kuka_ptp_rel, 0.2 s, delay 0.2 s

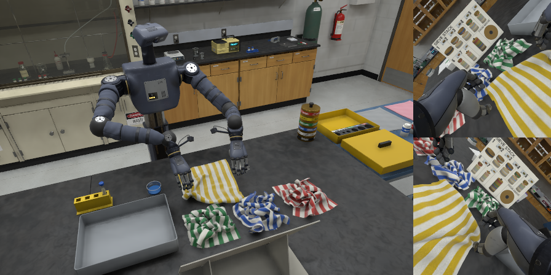R joints 78 22 -98 87 -144 61 -102, 634 -30 77, 11 2 -99, 99 10 11, 42, tips 15 18 124, 21 75 125, 4 75 125, -12 76 121, -28 77 110. L joints 49 28 -36 79 43 -65 4, 690 190 114, 9 -3 -99, -92 37 -10, 42, tips 15 -18 124, 21 -75 125, 4 -75 125, -13 -76 121, -28 -78 109. Torso joints 788. Base. Camera 1549 -281 899, -79 31 -52, 40 92 -5

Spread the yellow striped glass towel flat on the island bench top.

R: PTP_REL {A1 0.33, A2 1.13, A3 0.09, A4 5.04, A5 0.25, A6 3.64, A7 2.46}
R: GRIP(42.7)
L: PTP_REL {A1 -3.91, A2 3.46, A3 1.02, A4 8.28, A5 -0.86, A6 -3.38, A7 4.65}
L: GRIP(41.5)
